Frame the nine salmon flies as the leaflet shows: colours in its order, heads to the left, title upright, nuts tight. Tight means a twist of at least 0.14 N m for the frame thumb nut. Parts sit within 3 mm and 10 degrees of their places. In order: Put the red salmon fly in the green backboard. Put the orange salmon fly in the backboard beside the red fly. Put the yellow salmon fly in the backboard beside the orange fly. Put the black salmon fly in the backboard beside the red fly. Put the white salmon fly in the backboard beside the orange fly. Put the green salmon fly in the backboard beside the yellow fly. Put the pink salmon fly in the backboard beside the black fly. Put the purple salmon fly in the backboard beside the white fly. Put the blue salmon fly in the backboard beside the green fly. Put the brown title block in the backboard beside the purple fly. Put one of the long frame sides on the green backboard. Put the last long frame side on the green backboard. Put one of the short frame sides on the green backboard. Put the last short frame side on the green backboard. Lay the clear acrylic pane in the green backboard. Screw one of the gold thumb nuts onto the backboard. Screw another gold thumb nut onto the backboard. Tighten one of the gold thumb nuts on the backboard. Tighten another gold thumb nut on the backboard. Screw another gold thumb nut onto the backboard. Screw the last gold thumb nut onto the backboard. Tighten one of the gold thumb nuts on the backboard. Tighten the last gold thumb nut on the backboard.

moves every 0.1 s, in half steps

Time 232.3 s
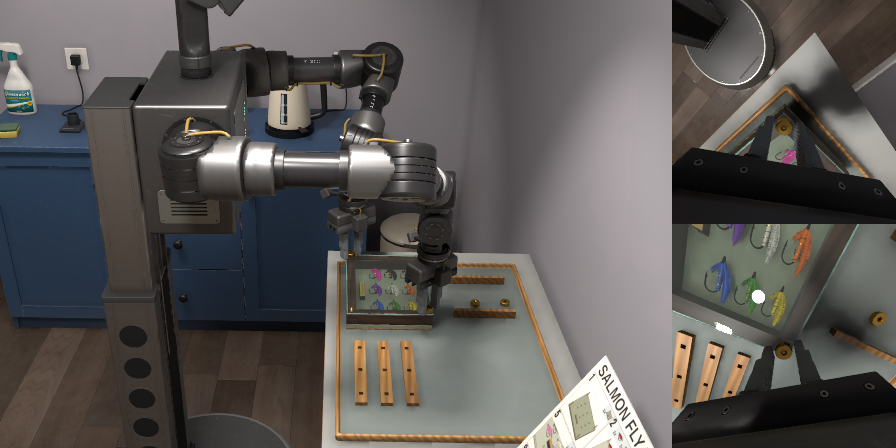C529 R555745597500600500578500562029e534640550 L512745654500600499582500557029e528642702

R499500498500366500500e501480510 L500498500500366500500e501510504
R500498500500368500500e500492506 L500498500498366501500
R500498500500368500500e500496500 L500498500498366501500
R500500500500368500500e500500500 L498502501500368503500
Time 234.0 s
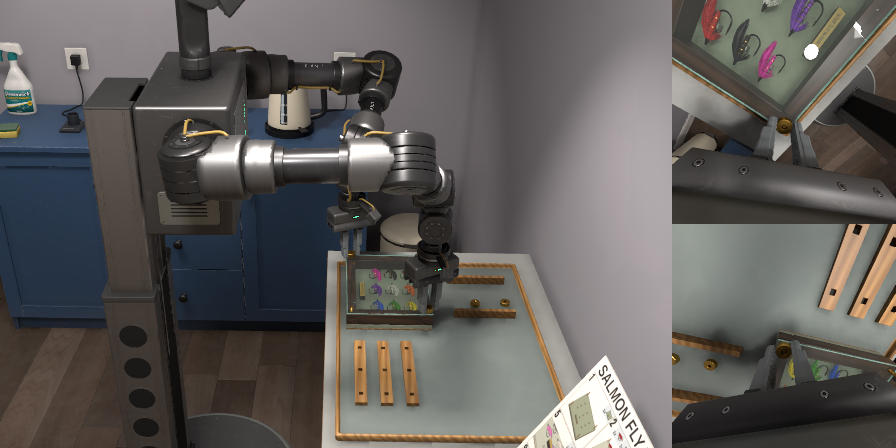C529 R555744597500600500412500453021e534637552 L512744654500600501409501459021e528648705

R500502500500528500500 L500500500500528500500
R500502500500576500500 L500500500500574500500
R500502500500616500500 L500500500500614500500
R500502500500632500500 L500500500500630500500e502486496
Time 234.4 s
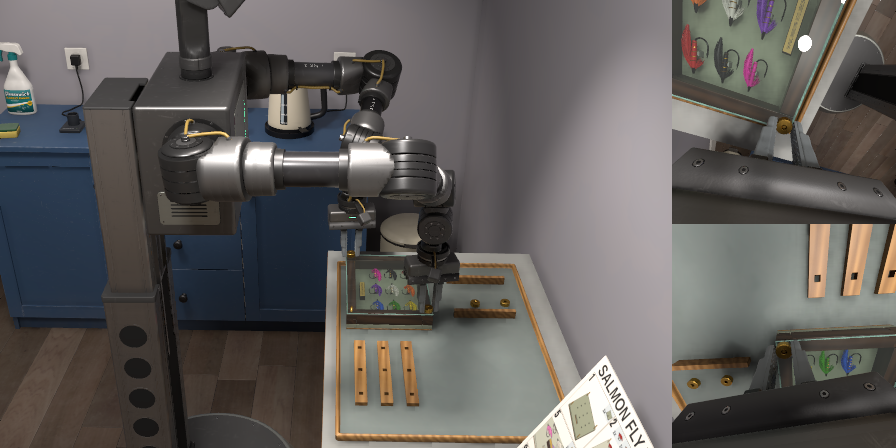C529 R555744597500600500400500492021e534640550 L512744654500600500400500500021e528647705

R500502500500636500500 L499500498500634500500
R500502500500634500500 L499500498500634500500
R500502500500636500500 L499500498499634498500
R500502500500636500500 L499500498499634498500e500488497
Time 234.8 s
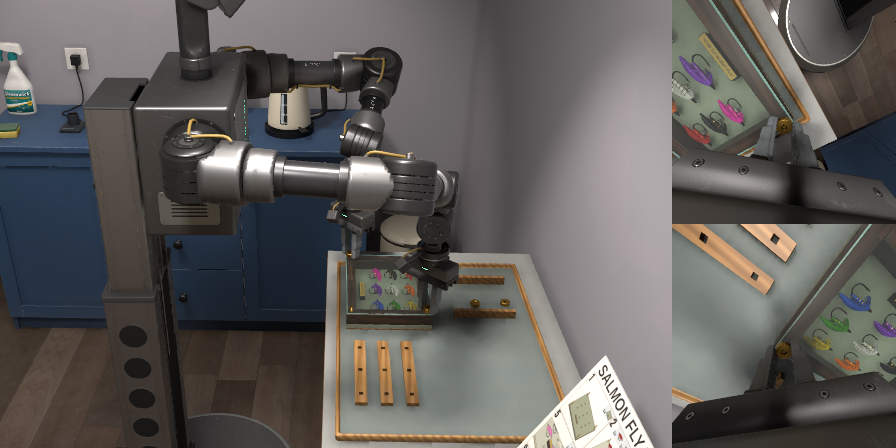C529 R554744597500600500432500573021e534646547 L512745654500600500438500578021e528645704

R500502500500636500500e497528490 L499500498499632498500
R500502500500636500500 L497500500500634500500
R502502499500634500500e496510493 L497500500500632500500
R502502499500636500500 L497500500500634500500
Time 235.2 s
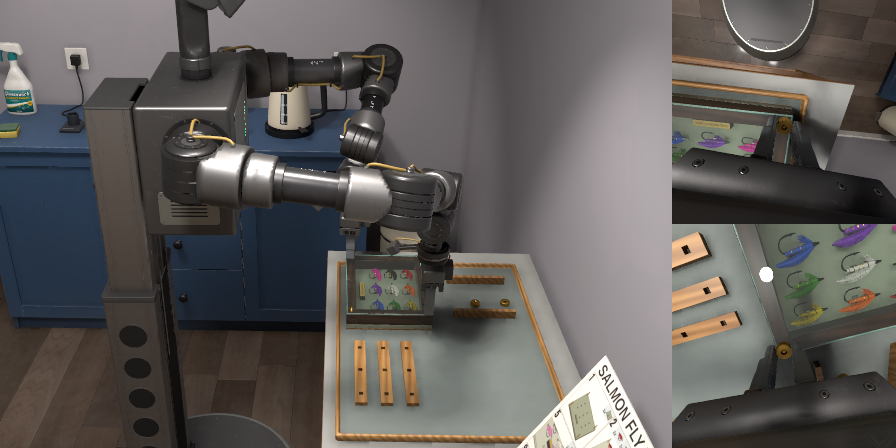C529 R554744597500600500515500599021e533651546 L512745654500600500522500598021e528643703

R502502499500636500500e500502500 L497500500499634498500
R502502499500634500500e500504500 L498500501500634500500
R502502499500634500500e501496502 L498500501500632500500
R502502499500634500500e499504496 L498500501502634499500
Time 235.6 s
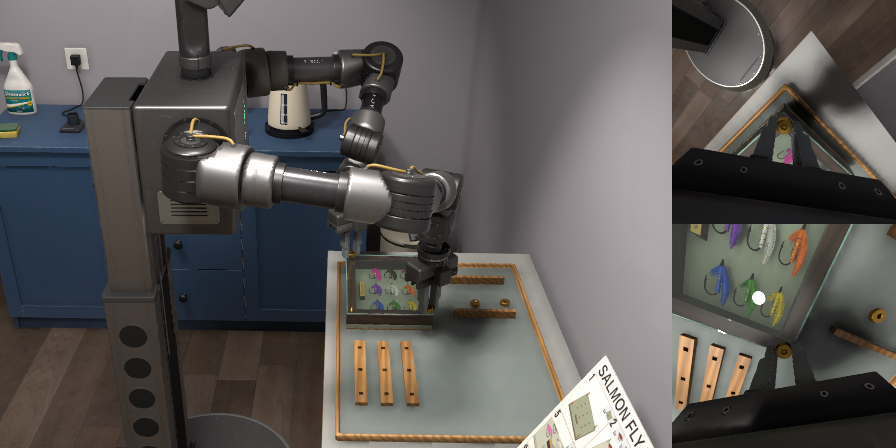C529 R554745597499600500581500559021e533652545 L512745654500600499585500553021e528641702

R502502499500634500500e501498502 L498500501502634499500
R502502499500634500500 L498500501502634499500
R502502499500636500500e500500503 L498500501500634500500e498486491
R502502499500636500500e500498500 L500502503500634500500
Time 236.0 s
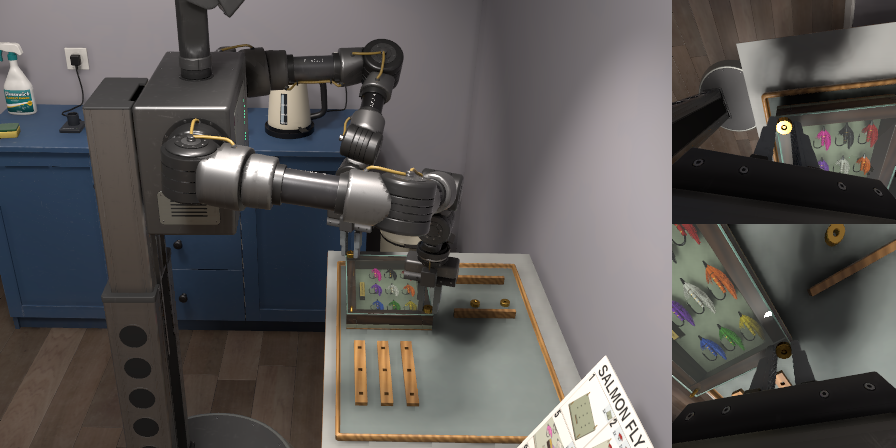C529 R554745597500600500593500463021e533652545 L512745654500600499590500456021e528639701

R499502498500634500500e501494502 L500502503500632500500
R500502500500636500500 L500502503502634499500
R500502500500606500500 L501502502502606499500
R500502500500558500500 L501500502500558500500
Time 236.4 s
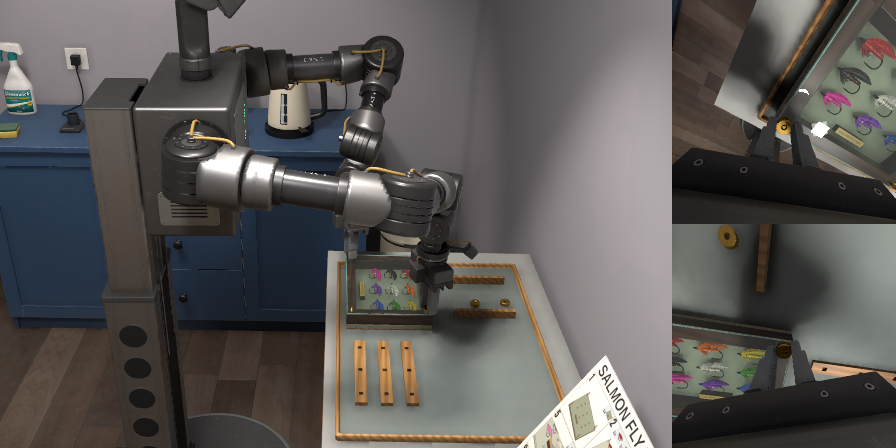C529 R555745597500600500533500406021e533653545 L512745654500600500526500404021e529637699

hold
hold
hold
R500502500500500500510 L501500502500500500510
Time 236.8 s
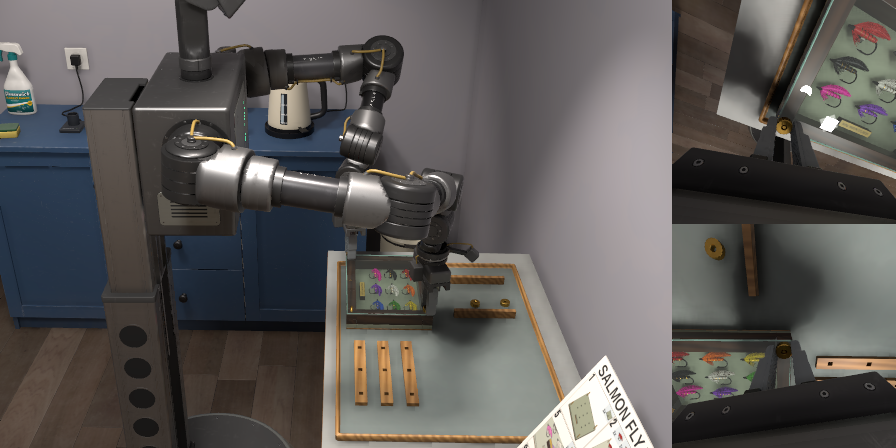C529 R555745597500600500525500403021e533654545 L512745654499600500518500402021e528637699

R500502500500500500508 L501500502500500500508
hold
R500500500
R499500498500472500500 L499500498499472498500
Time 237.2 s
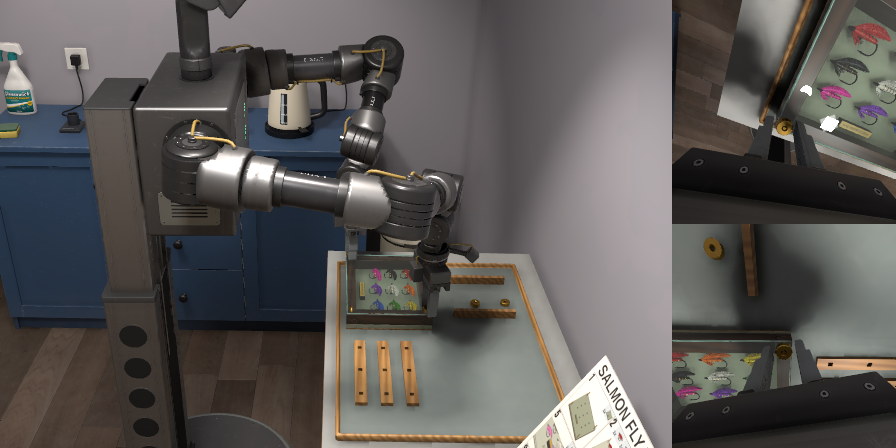C529 R555745597500600500525500403031e533654545 L512745654499600500518500402029e528637699

R499500498500426500500e502478506 L499500498500424500500e498506501
R500500500500386500500 L499500498500384500500
R501498502500370500500 L500500500500370500500
R498500501500366500500 L498502501500368500500e499512508
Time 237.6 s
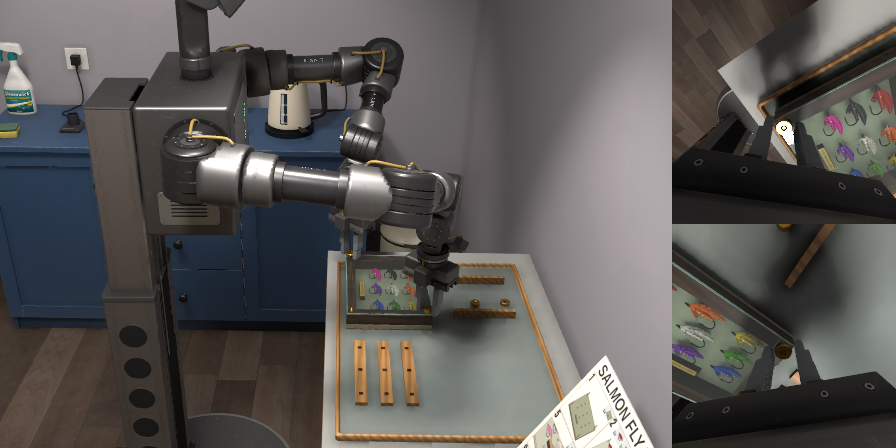C529 R555745596500600500578500437029e533650546 L512745654500600500574500432029e528639700

R500498500500366500500 L500500500500368500500
R500498500500368500500e503462516 L500500500500368500500
R502498499500366500500 L500500500500366500500
R500500500499368498500 L500500500498368501500e499510508
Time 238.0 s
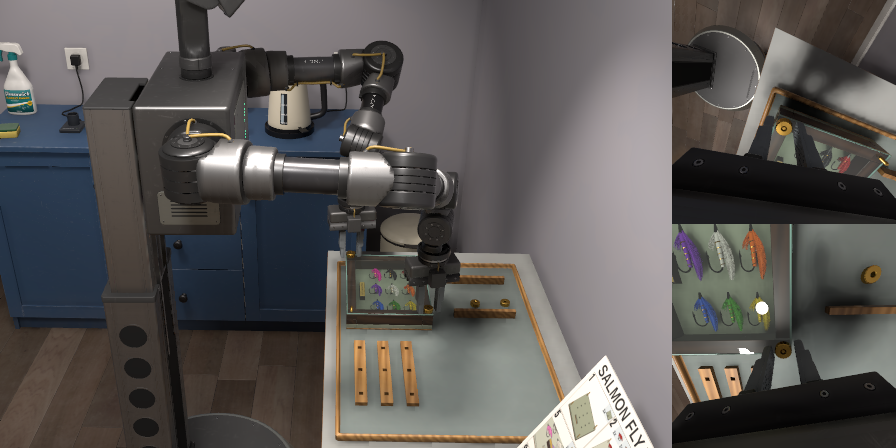C529 R555745596500600500597500522029e534643548 L512745654500600500599500516029e528641702

R498500501500368500500 L500500500498368501500
R500500500500368500500 L500500500500368500500
R499500498500368500500 L500500500500368500500e500510503
R500498500500368500500e499488508 L499498498500366500500
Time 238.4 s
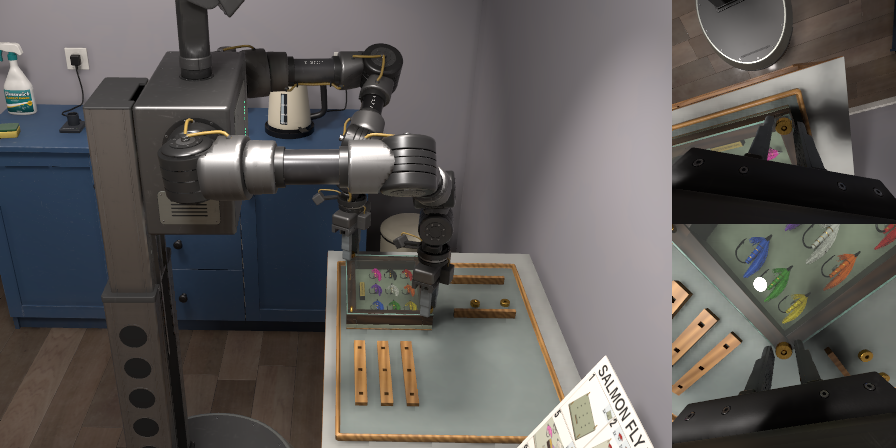C529 R554745596500600500533500594029e534638552 L512745654501600499539501592029e528643703

R499498498500368500500e500496500 L500500500501366502500
R500498500500368500500e500500500 L500500500501368502500
R500500500502368499500e500496500 L500500500500368500500
R500502500500366500500e500506497 L498500501500366500500
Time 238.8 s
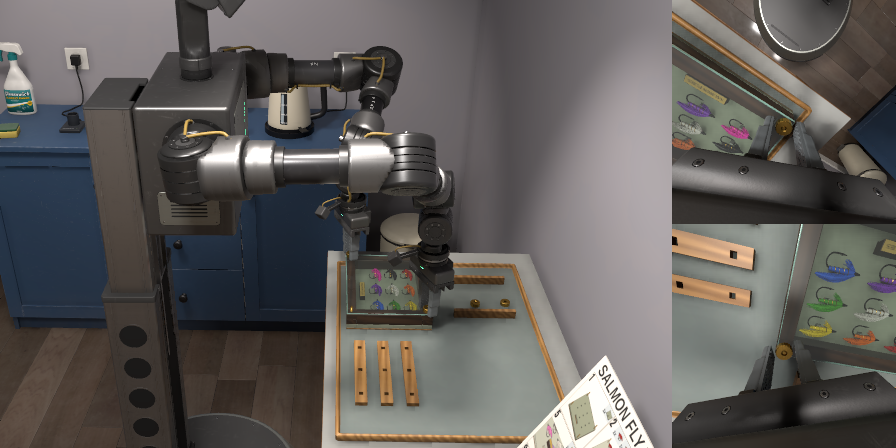C529 R554745596500600500457500590029e534637552 L512745654501600500463500593029e528645703

R500498500500366500500 L500498500500366500500
R500502500500366500500e500502500 L499502498498368501500
R500498500502366499500e500500494 L500500500498366501500
R500500500500368500500e500506494 L498500501500366500500
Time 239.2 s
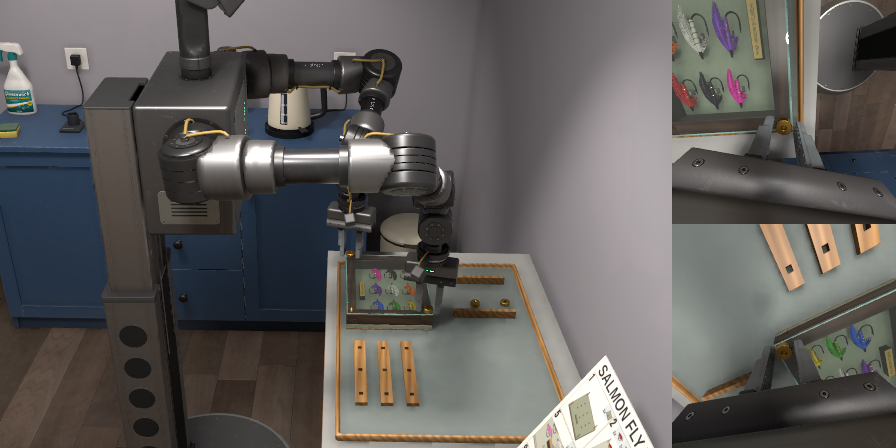C529 R555745596500600500402500522029e534637552 L512745654501600500404501529029e528647705

R500500500500368500500e500498500 L500500500501368502500
R498502501500394500471 L499502498501396502471
R500498500500440500500 L500498500500442500500
L498500501500480500500
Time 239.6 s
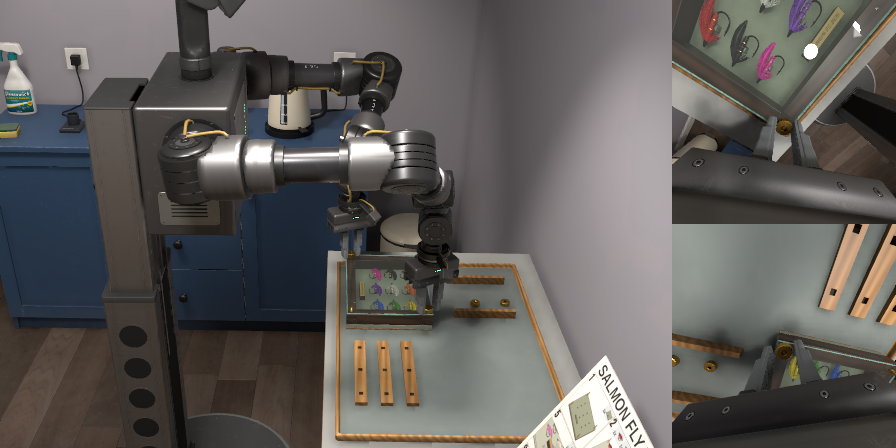C529 R555745596500600500411500454023e534636553 L512745654500600500408501460021e527649705

hold
hold
hold
R500500500500528500500 L498500501500528500500
R500500500500576500500 L498500501500576500500e502490499
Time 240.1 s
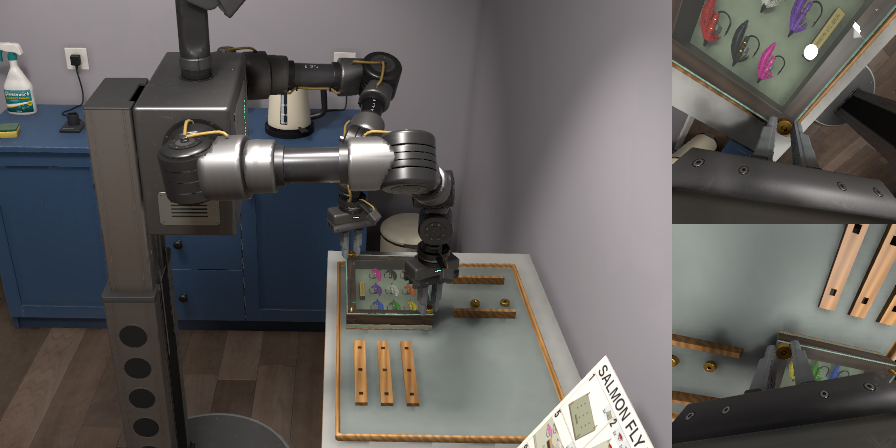C529 R555745596500600500409500458021e534637553 L512745654500600500407500464020e527649705

R500500500500614500500 L498500501500614500500
R500500500500630500500 L500500500502630499500
R500500500500632500500 L500500500502634499500
R500500500500634500500 L500500500500636497500e502486493
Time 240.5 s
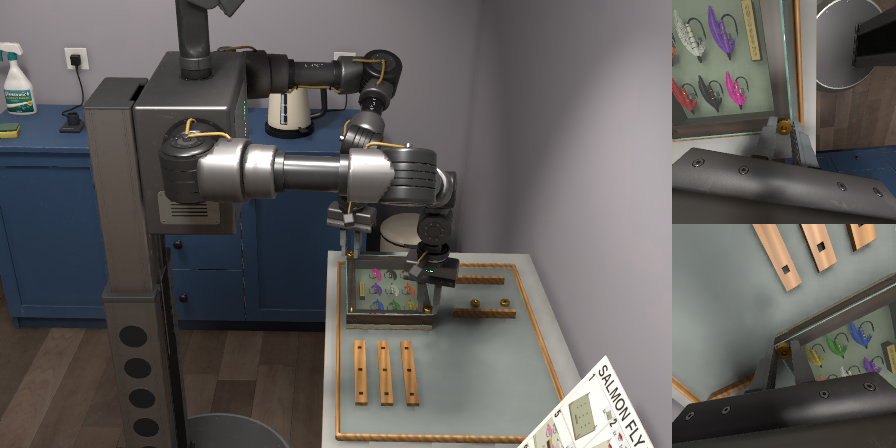C529 R554745596500600500404500527021e534643549 L512745654500600500405500532020e528647704

R500500500500634500500 L500500500499634498500
R500500500500634500500 L500500500499634498500
R501500502500634500500 L500500500499634498500
R503500500500634500500 L500500500499634498500e500488497
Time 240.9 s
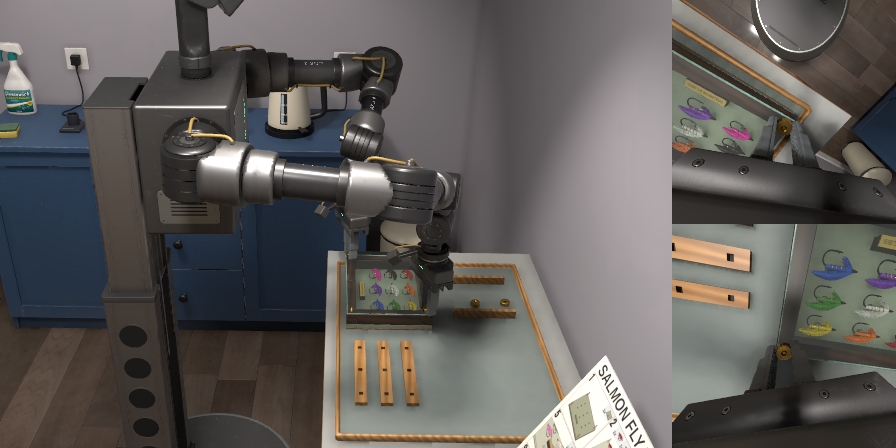C529 R554745596500600500461500592021e533649546 L512745654500600500467500594020e528645704

R502500499502632499500e498520488 L500500500499632498500
R502500499502632499500e499506493 L500500500499632498500
R502500499500632500500e499502496 L500500500499632498500
R502500499500634500500e500500500 L500500500499634498500
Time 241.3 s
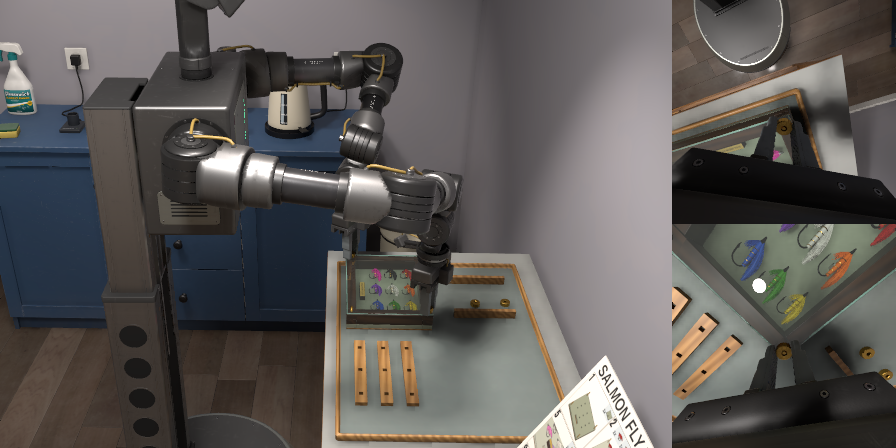C529 R554745597500600500548500588021e533652545 L512745654500600500553500585020e528642702

R502500499500632500500e500496500 L500500500500634500500
R502500499500634500500e500496500 L500500500500634500500
R500500497500632500500e501498502 L500500500500632500500
R500500497500634500500e501502502 L500500500500634500500
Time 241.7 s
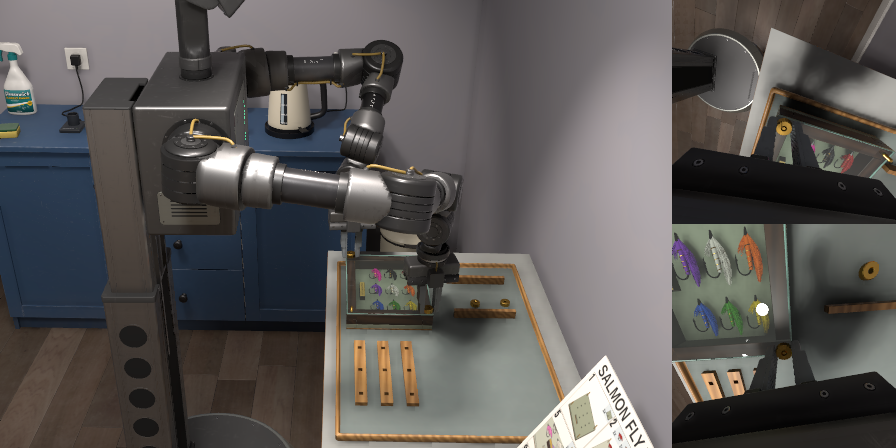C529 R554745597500600500599500517021e533652545 L512745654500600499599500511020e528640702

R500500497500632500500e500496500 L500500500500632500500
R500500497500632500500e500502500 L500500500500632497500
R500500497500632500500e500500500 L500500500500632497500
R499500498501634502500e501504502 L500500500500634500500
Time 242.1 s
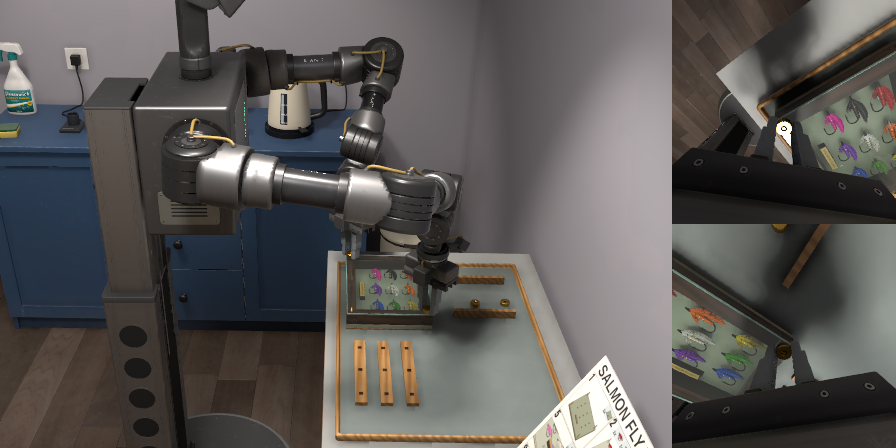C529 R555745597501600500575500434021e533652545 L512745654500600500571500429020e528638699

R499500498501606502500 L498500501500606500500
R499500498500558500500 L498500501500558500500
hold
hold
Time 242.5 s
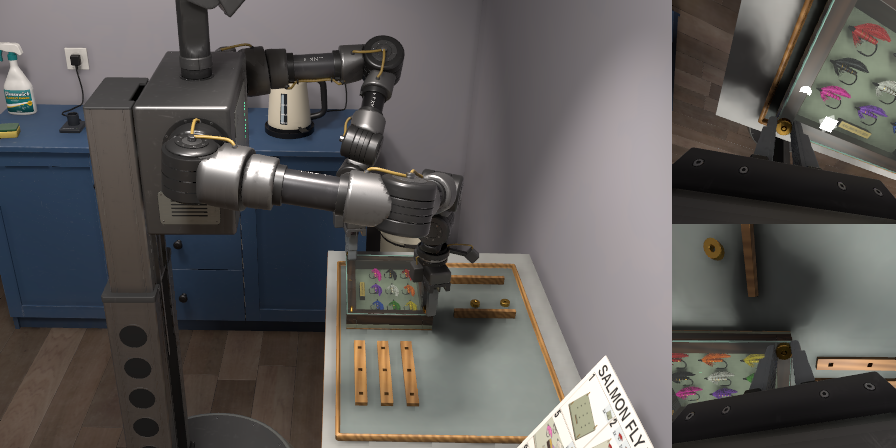C529 R555745597500600500524500403021e533653545 L512745654499600500519500402020e529637699

hold
R499500498500498500510 L498500501500500500510
R499500498500498500509 L498500501500500500509
hold
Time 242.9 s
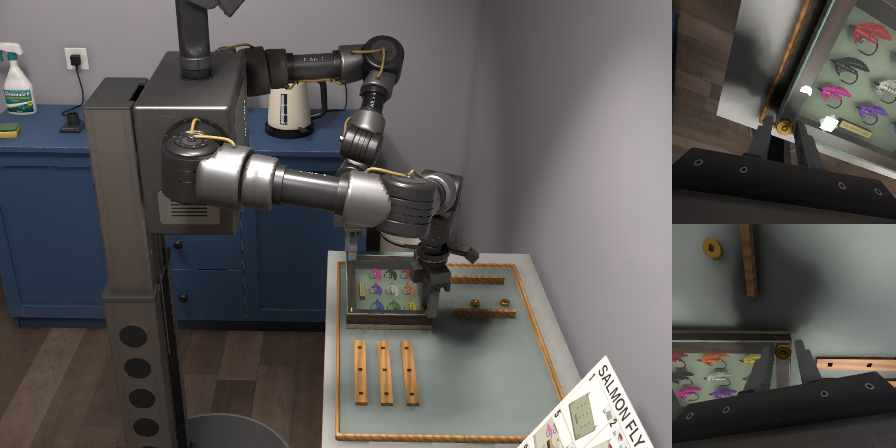C529 R555745596500600500525500403031e533653545 L512745654499600500518500402030e529637699

hold
R500500500500474500500 L500500500500474500500
R500500500500430500500 L500500500500430500500
R498500501500394500500 L500500500500392500500
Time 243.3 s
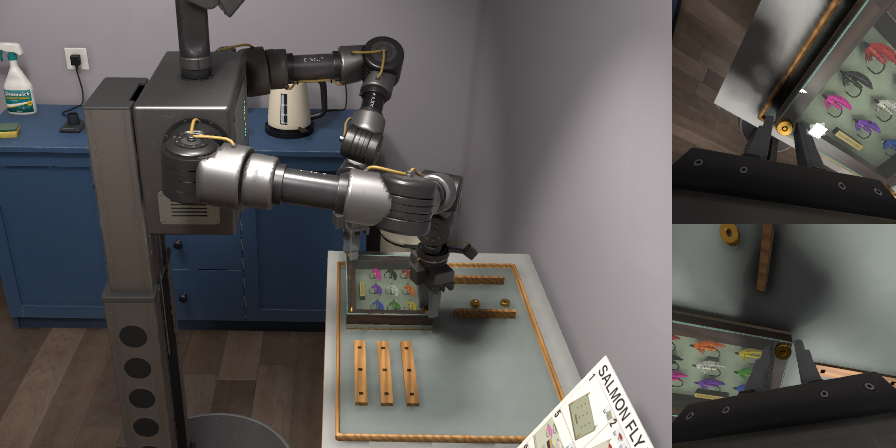C529 R555745596500600500551500414030e533652545 L512745654500600500546500411029e528638699

R498498501500378500500e505468512 L499500498500378500500e500508506
R498498501500376500500 L499500498500376500500
R500498500500376500500 L502500499500376500500
R500500500500376500500 L500500500500376500500
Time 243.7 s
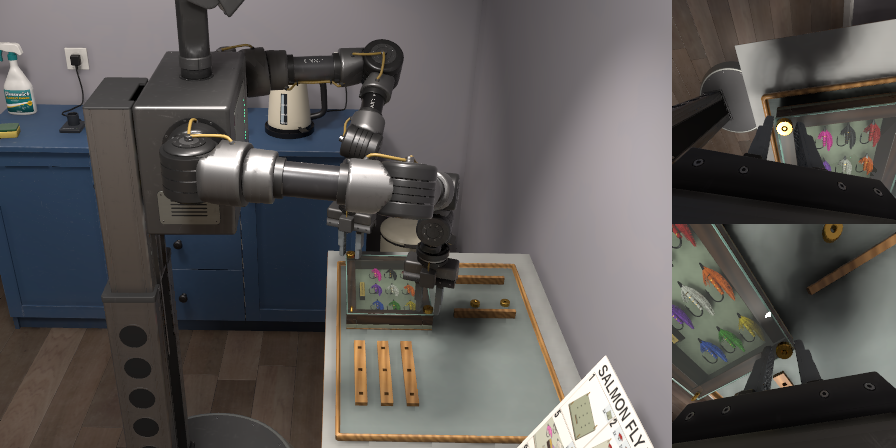C529 R554745596500600500598500480030e534647547 L512745654500600499597500474029e528640701

R502500499500376500500e503466516 L500500500500376500500e500508506
R500500500499376498500 L500500500500376500500
R500498500499376498500 L500500500498376501500
R498500501500376500500 L500500500498376501500e501510507
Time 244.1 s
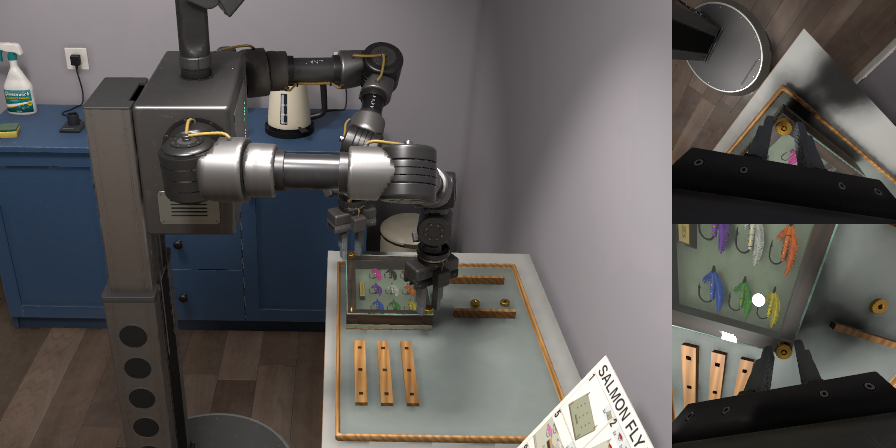C529 R555745596500600500580500560030e534641550 L512745654500600499584501555029e528642702

R500500500500376500500 L500500500500376500500
R500500500500376500500e499488508 L499498498500376500500
R500498497500376500500e500496497 L499498498500376500500
R499500498500378500500 L500500500501378502500
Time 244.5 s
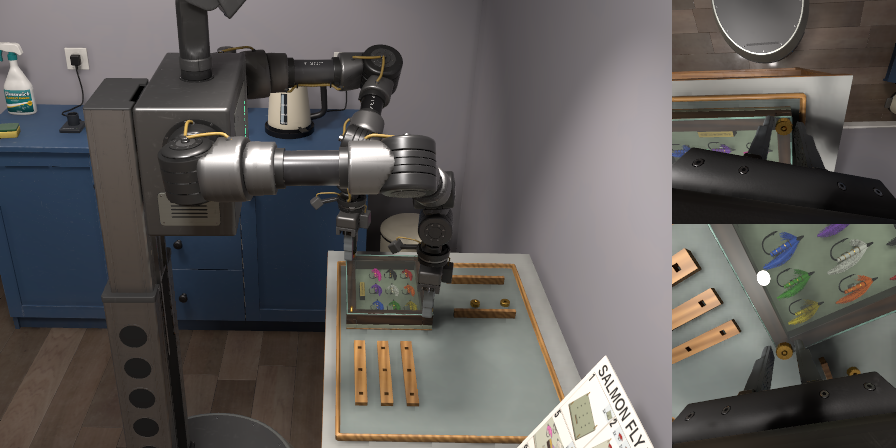C529 R554745596500600500519500598030e534638552 L512745654501600499525501597029e528644703

R500498500500378500500e500500500 L500500500501378502500
R498502501500376500500e500504500 L498502501498376501500
R500500500500376500500e500502497 L498500501500376500500
R500498500502376499500e500496500 L500500500500374500500
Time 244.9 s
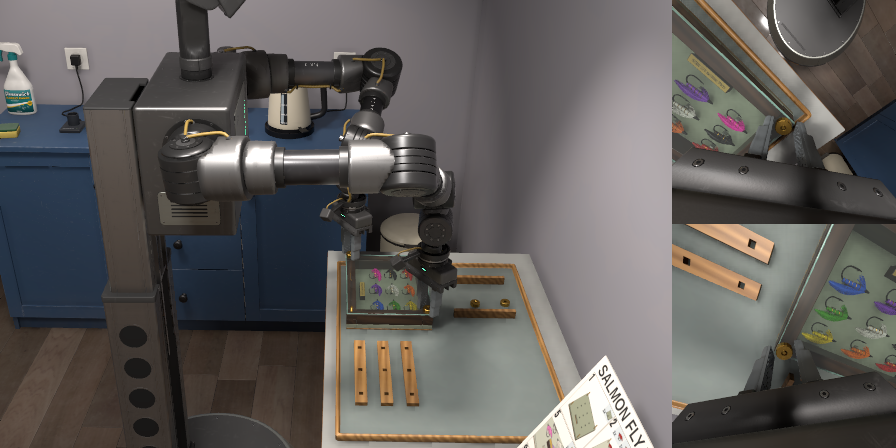C529 R554745596500600500440500580030e534638552 L512745654501600500445501584029e528646704

R500500500500376500500e500498503 L500500500501376502500
R500500500500376500500e500504497 L500500500500376500500
R500502500500376500500e500504497 L500500500500376500500
R502498499500378500500e500496497 L500498500500378500500
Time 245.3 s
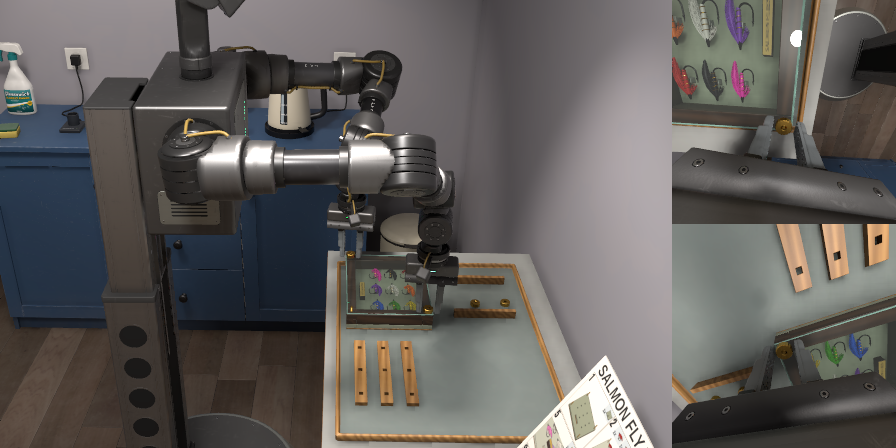C529 R555745596500600500400500499030e534638552 L512745654501600500400501505029e528648705

R500500500500376500500e500500500 L500500500498376501500
R498500501500376500500 L500500500498376501500
R500498500500376500500 L500498500500376500500e500504503
R500500500500402500470 L500500500501402502471
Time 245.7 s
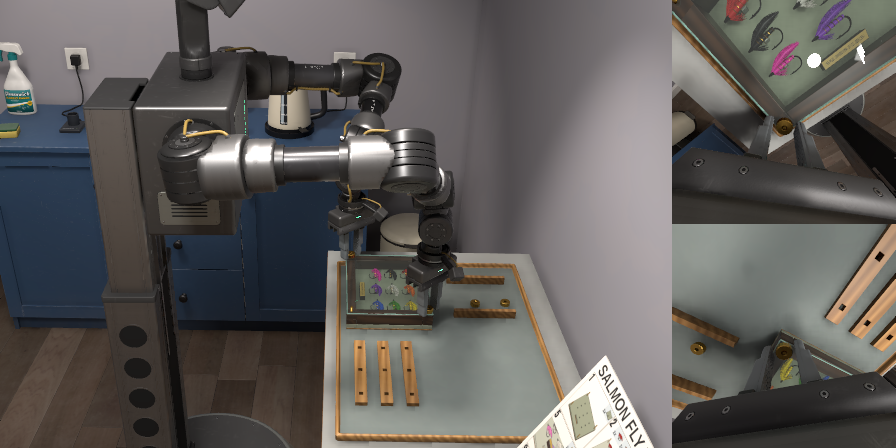C529 R555745596500600500427500432030e534636553 L512745654500600500422500437029e527650706

R499500498500446500500 L499500498500446500500
R499500498 L499500498500482500500
R500498500500498500500 L500500500
hold
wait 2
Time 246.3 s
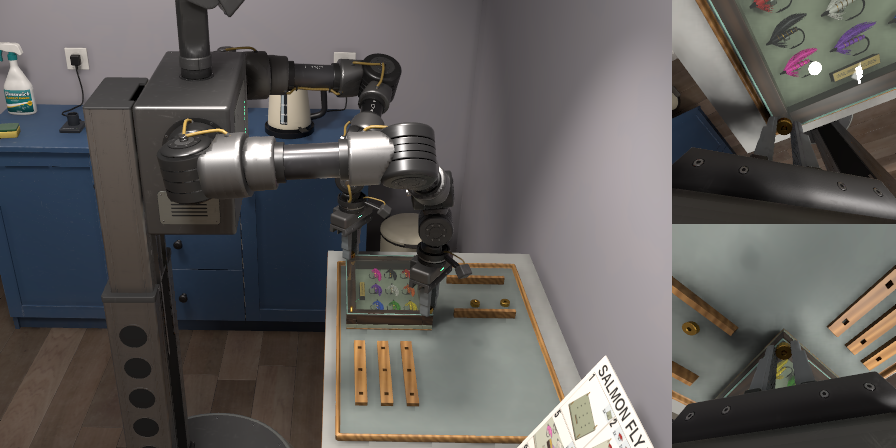C529 R555745597500600500445500416021e534634555 L512745654500600500440500420021e527650706

hold
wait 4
R500496500500548500500 L500500500500548500500
R500496500500594500500 L500500500500594500500
R500496500500622500500 L500500500500622500500e502486493
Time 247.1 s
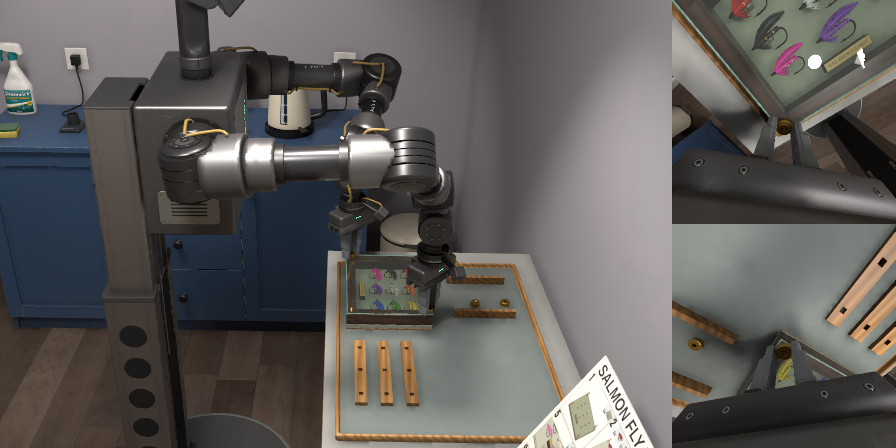C529 R555745597500600500423500436021e534636553 L512745654500600500419500441021e527650706

R500498500500626500500 L500500500500626500500
R500498500500626500500 L500500500500626500500
R500498500500626500500 L500500500499626498500
R500496500500626500500 L500500500499626498500e500492497
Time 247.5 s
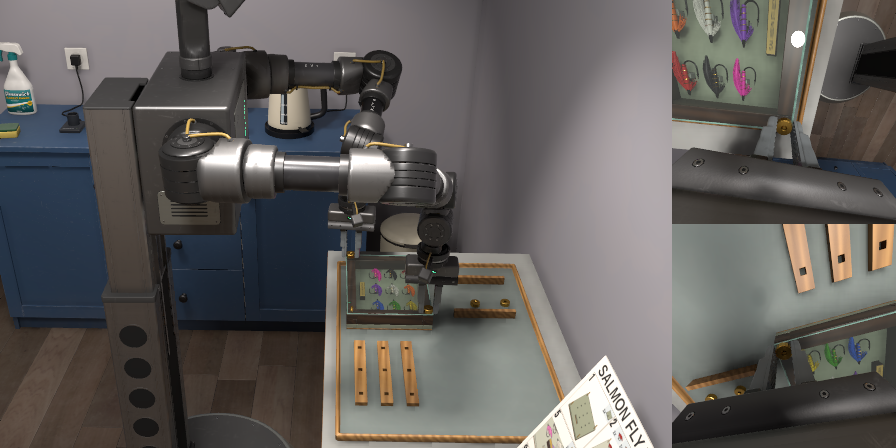C529 R555745597500600500400500504021e534643549 L512745654500600500401500511021e528648705

R499496498500626500500 L500500500499626498500
R499496498500626500500 L500500500500626497500
R500496500500628500500 L500500500500628497500e502486493
R500498500500626500500 L500500500500626497500
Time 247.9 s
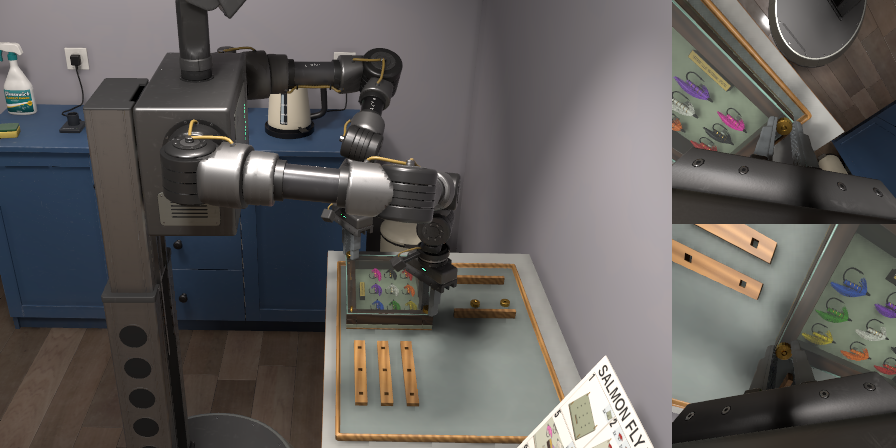C529 R554745597500600500447500585021e534649547 L512745654500600500452500588021e528646704

R500498500500626500500 L500500500499626498500
R499498498500626500500e499508496 L498500501500626500500
R500496500500626500500 L498500501500626500500
R500496500500626500500e500492497 L498500501499626498500e503486495
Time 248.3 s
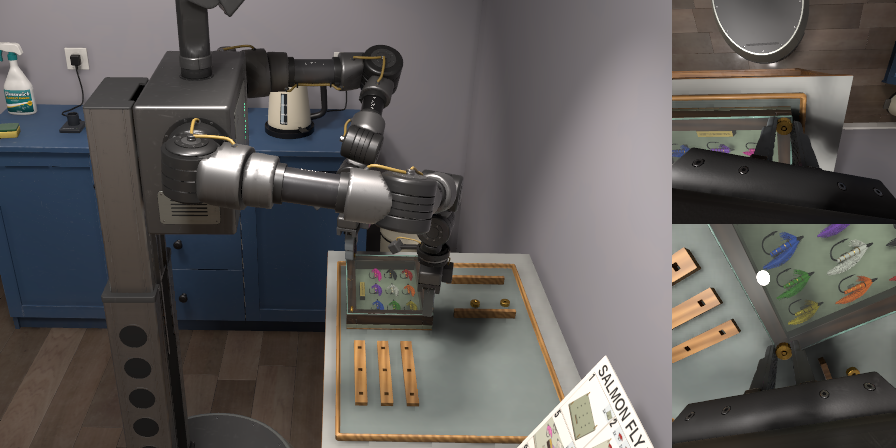C529 R554745597500600500529500596021e533652545 L512745654500600500535500594021e528644703

R500496500500624500500 L498498501499624498500
R500496500500626500500e501490502 L498498501500626500500
R500496500500626500500 L498498501502626499500
R500496500500626500500e500488500 L498498501502626499500
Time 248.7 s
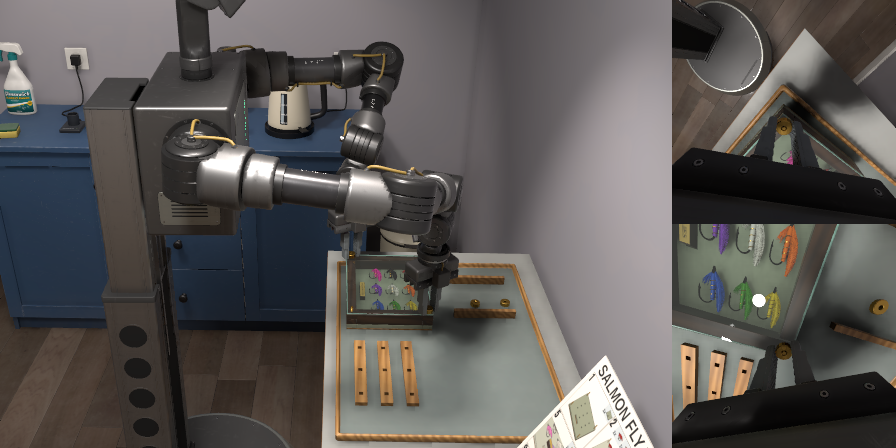C529 R555745597500600500591500542021e533652545 L512745654500600499593500537021e528641702

R499496498500622500500 L498498501500622500500
R499496498500594500500 L498498501500594500500
R500496500500562500500e501496502 L498498501500564500500
R501496502500544500500e502484506 L498498501500544500500
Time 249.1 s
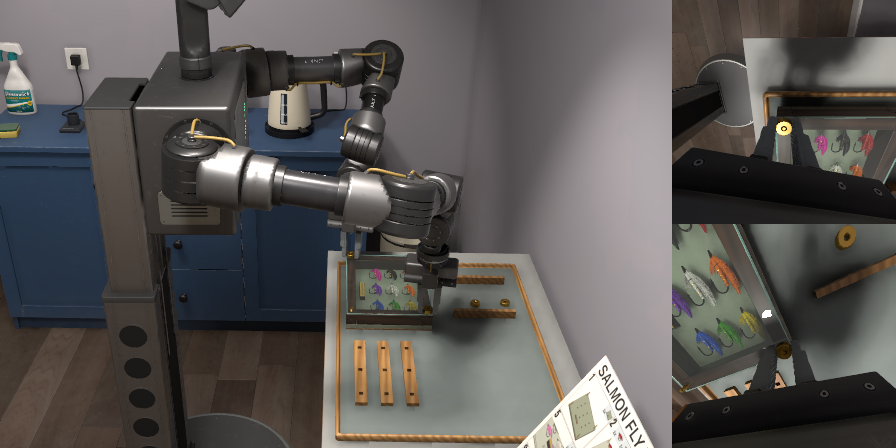C529 R554745596500600500598500479021e533653545 L512745654500600500596500473021e528640701

R501496502500538500500 L497498500500540500500
R501496502500536500500 L497498500500536500500
R500498500500536500500 L497498500500536500500
R499498498500534500500 L497498500500534500500
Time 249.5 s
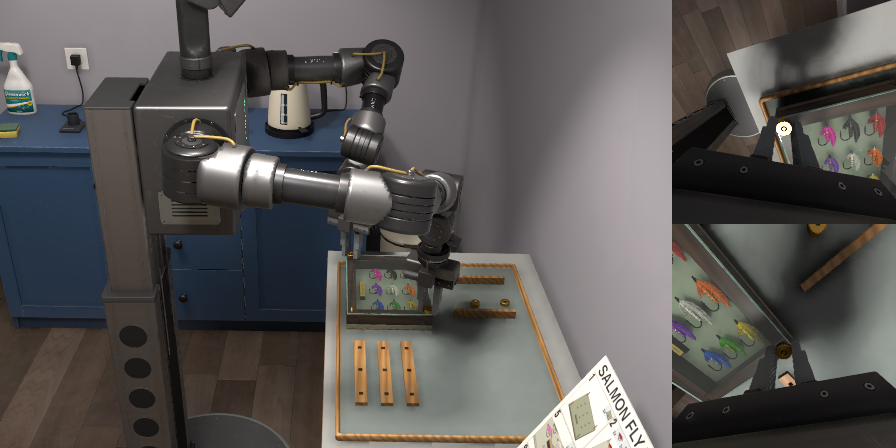C529 R555745597500600500590500456021e533652545 L512745654500600500587500450021e528640701

R500498500500534500500 L497500500500534500500e501492492
R500498500500532500500e501492502 L497500500500532500500
R500498500500532500500e504480507 L497500500500532500500
R500498500499530498500 L498500501500530500500
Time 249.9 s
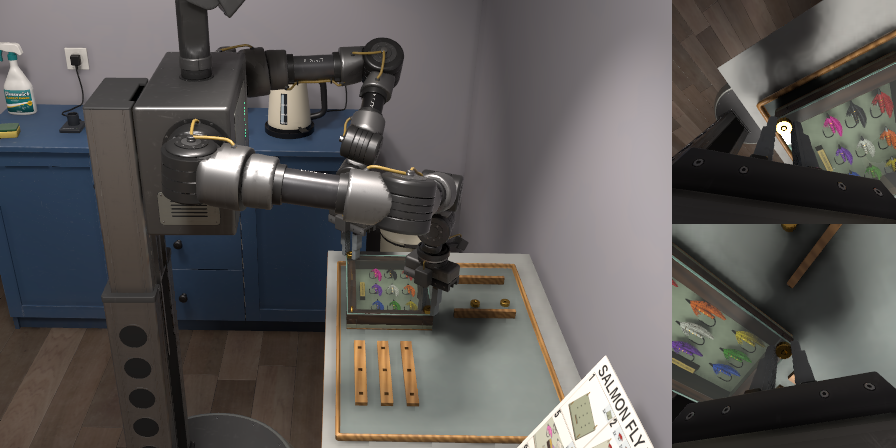C529 R555745596500600500578500438021e533652545 L512745654500600500574500433021e528639700

R500498500500530500500 L498500501500530500500
R500498500500528500500 L498500501500528500500
R500498500500528500500 L498500501500528500500
R499498498500526500500 L498500501501526502500
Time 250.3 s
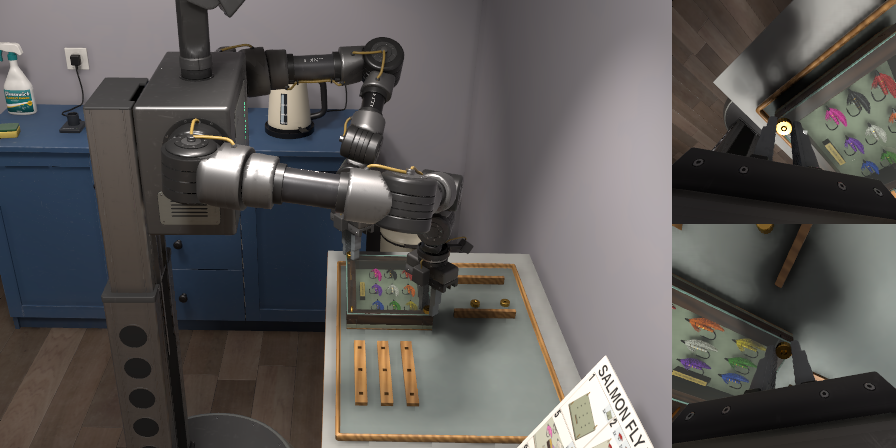C529 R555745597500600500565500424021e533652545 L512745654500600500560500420021e528638700

R500498500500526500500 L498500501500526500500
R500498500500524500500 L497500500500524500500
R500498500500524500500 L497500500500524500500
R500498500500522500500 L498500501500522500500
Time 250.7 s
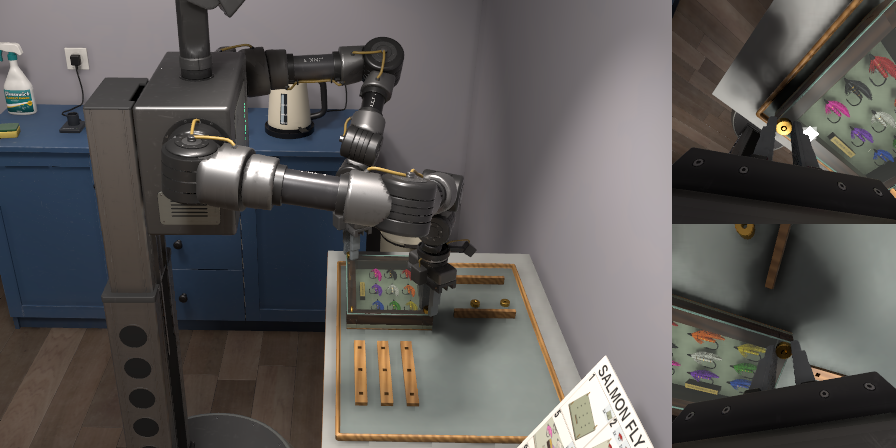C529 R555745597500600500554500416021e533653545 L512745654500600500548500413021e529638699

R500498500500522500500 L498498501500522500500
R500498500500520500500e501492502 L498498501500520500500
R499498498499520498500 L498498501500520500500
R499498498499518498500e500488500 L498500501500518500500
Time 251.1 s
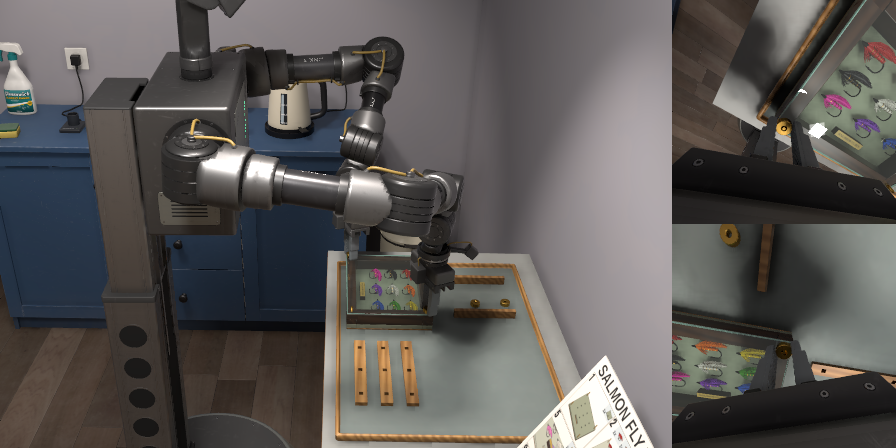C529 R555745597500600500540500409021e533653545 L512745654500600499535500406021e528638699

R499498498500518500500 L498500501500518500500
R500498500500516500500 L498500501501516502500
R500498500500514500500 L498500501501514502500
R500498500500514500500e501496502 L498500501502514499500
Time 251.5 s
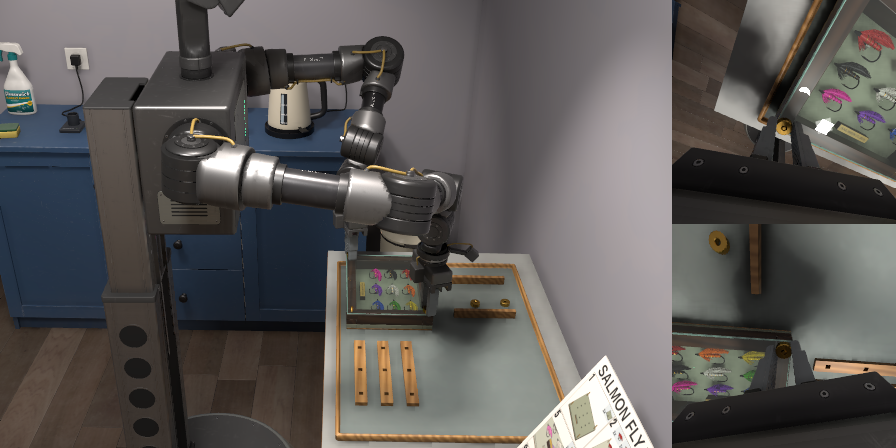C529 R555745596500600500530500405021e533652545 L512745654499600500524500403021e529638699

R500498500500512500500 L498500501502512499500
L498498501500508500500
hold
hold
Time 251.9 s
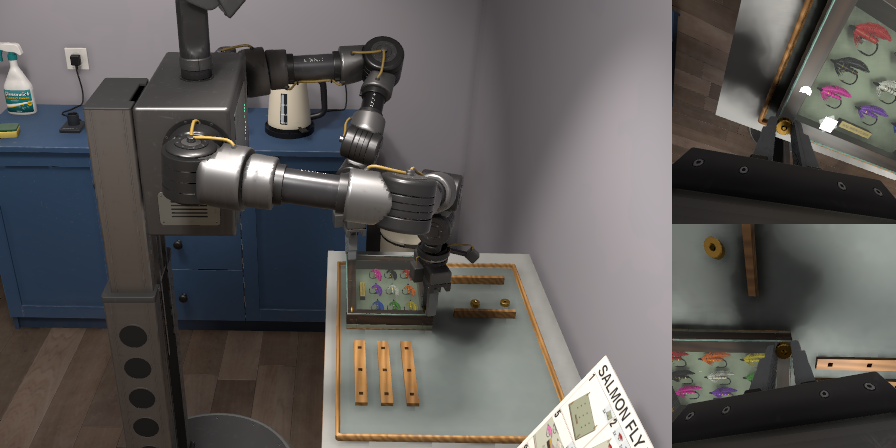C529 R555745597500600500526500403021e533652545 L512745654500600500519500402021e529637699

L498498501500500500510
L498498501500500500508
hold
hold
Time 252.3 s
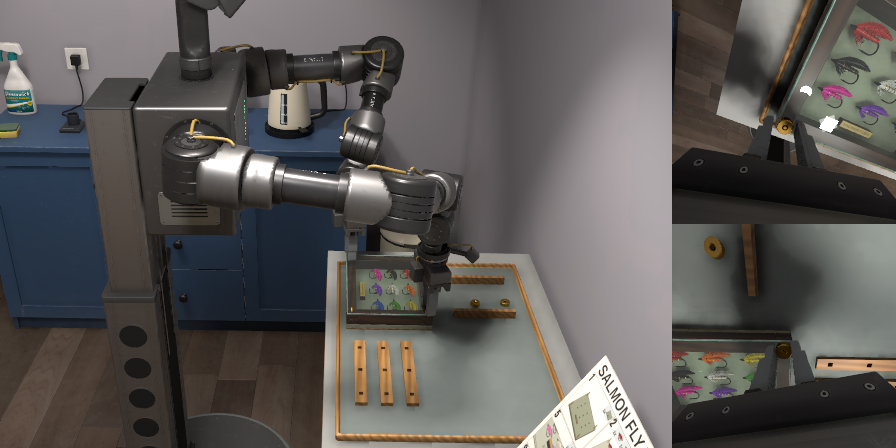C529 R555745597500600500525500403021e533652545 L512745654499600500519500402029e528637699

L502500499500492500500
L502500499500452500500
L500500500500406500500e500504503
L499500498500378500500
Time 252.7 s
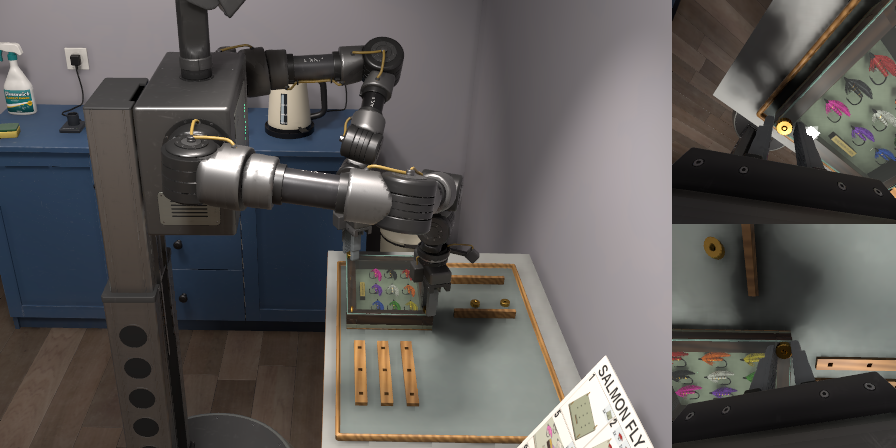C529 R555745597500600500525500403021e533652545 L512745654500600500556500417029e528638700

L499500498500374500500
L499500498500370500500
Re500498500 L500500500500372500500e499510508
L500500500500372500500
